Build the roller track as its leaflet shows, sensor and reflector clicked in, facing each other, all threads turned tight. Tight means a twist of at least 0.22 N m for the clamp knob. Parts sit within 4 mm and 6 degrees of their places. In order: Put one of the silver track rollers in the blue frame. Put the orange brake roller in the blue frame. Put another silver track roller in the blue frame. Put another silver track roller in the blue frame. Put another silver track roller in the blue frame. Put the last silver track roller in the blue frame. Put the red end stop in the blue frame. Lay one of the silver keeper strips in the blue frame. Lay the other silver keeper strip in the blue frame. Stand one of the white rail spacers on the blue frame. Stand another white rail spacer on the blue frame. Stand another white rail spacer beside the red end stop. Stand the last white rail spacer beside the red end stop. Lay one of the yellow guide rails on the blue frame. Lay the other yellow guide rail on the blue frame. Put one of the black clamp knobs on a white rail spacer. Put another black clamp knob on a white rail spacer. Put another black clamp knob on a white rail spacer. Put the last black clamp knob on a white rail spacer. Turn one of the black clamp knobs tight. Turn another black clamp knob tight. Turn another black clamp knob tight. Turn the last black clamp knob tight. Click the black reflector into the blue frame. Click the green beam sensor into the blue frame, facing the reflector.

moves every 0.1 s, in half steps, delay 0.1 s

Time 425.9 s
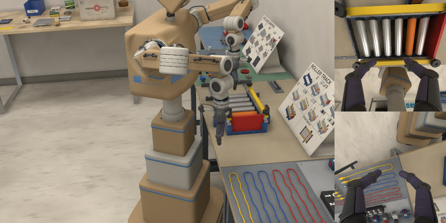C530 R544696543500600500529500596040t500471646i500528646e501603520 L576696663500600499506499400065t500541646i500459647e596602707

L513498516
L502498506502500499500
hold
hold
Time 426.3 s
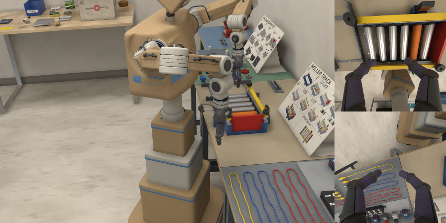C530 R544696543500600500529500596040t500471646i500528646e501603520 L580696667500600500506500400065t500541646i500459647e597603713

hold
hold
hold
hold
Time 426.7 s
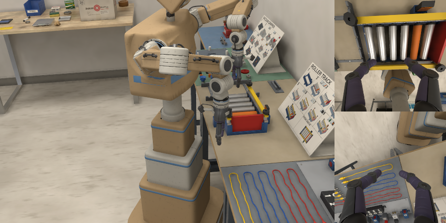C530 R544696543500600500529500596040t500471646i500528646e501603520 L580696667500600500506500400065t500541646i500459647e597603712

hold
hold
hold
hold
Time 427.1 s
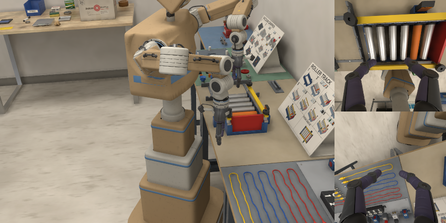C530 R544696543500600500529500596040t500471646i500528646e501603520 L580696667500600500506500400065t500541646i500459647e597603712

done
